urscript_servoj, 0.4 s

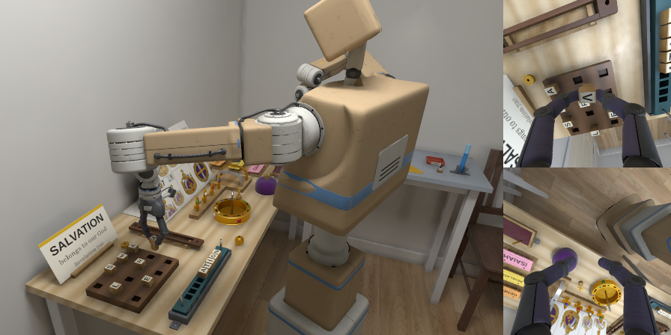R joints 119 41 -121 126 -68 10 30, 323 -280 219, 0 0 -100, -77 63 0, 34, tips 0 -26 146, 0 25 147. L joints 84 51 -101 94 -74 -6 141, 383 370 103, 1 0 -100, -99 -14 -1, 19, tips 0 19 145, 0 -17 146. Torso joints 620. Base. Camera -356 808 725, 59 -69 -42, -75 -66 4
servoj([2.0685, 0.7127, -2.1190, 2.1922, -1.1908, 0.1734, 0.5258]) # right
rq_move(186) # right
set_thumb([0.000, -0.026, 0.146]) # right
set_index([0.000, 0.025, 0.147]) # right
servoj([1.4638, 0.8819, -1.7608, 1.6423, -1.2959, -0.1011, 2.4634]) # left
rq_move(216) # left
set_thumb([0.000, 0.019, 0.145]) # left
set_index([0.000, -0.017, 0.146]) # left
set_torso([0.620])
set_base([0.000, 0.000, 0.0000])

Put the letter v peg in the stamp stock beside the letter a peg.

servoj([2.0650, 0.7124, -2.1203, 2.1899, -1.1892, 0.1697, 0.5241]) # right
rq_move(187) # right
servoj([1.4585, 1.0519, -1.8359, 2.1753, -1.2999, -0.2579, 1.9123]) # left
rq_move(245) # left
set_thumb([0.000, -0.007, 0.133]) # left
set_index([0.000, 0.019, 0.125]) # left
set_torso([0.622])
set_base([0.000, 0.000, -0.0003])
